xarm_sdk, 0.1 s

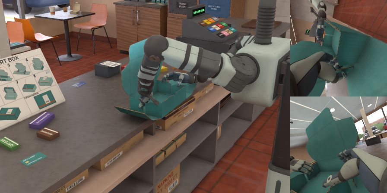R 526 -107 1028, 0 99 -17, 97 5 25, 77, tips 13 -6 104, 18 84 105, 3 83 105, -11 84 102. L 534 143 988, 48 6 -88, -15 99 -1, 16, tips 12 -25 104, 18 -53 105, 4 -53 105, -11 -54 102. Base. Camera -327 1323 1654, 53 -75 -39, -82 -58 -2
right.set_servo_cartesian([526.2, -107.3, 1027.9, 123.7, -72.2, 147.8])
right.set_gripper_position(815)
right.move_thumb(13.4, -6.5, 104.5)
right.move_index(17.8, 83.6, 105.1)
right.move_middle(3.3, 83.3, 105.4)
right.move_ring(-11.2, 84.2, 101.7)
left.set_servo_cartesian([533.8, 143.1, 988.0, -179.1, 28.6, -171.1])
left.set_gripper_position(167)
left.move_thumb(12.4, -24.9, 104.1)
left.move_index(18.0, -53.2, 104.9)
left.move_middle(3.8, -53.5, 105.1)
left.move_ring(-10.8, -54.0, 102.1)
base.move(0.0, 0.0, 0.0)

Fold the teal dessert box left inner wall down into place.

right.set_servo_cartesian([525.6, -107.9, 1016.1, 125.0, -72.6, 146.6])
right.set_gripper_position(832)
right.move_thumb(-2.6, -7.5, 101.5)
right.move_index(17.8, 83.5, 105.2)
right.move_middle(3.3, 83.5, 105.3)
right.move_ring(-15.0, 84.2, 101.5)
left.set_servo_cartesian([534.0, 143.7, 991.3, -179.1, 28.5, -171.1])
left.set_gripper_position(230)
left.move_thumb(12.3, -22.0, 104.2)
left.move_index(18.0, -56.9, 104.9)
left.move_middle(3.8, -56.3, 105.1)
left.move_ring(-10.8, -56.7, 102.1)
base.move(-0.1, -0.1, 0.0)
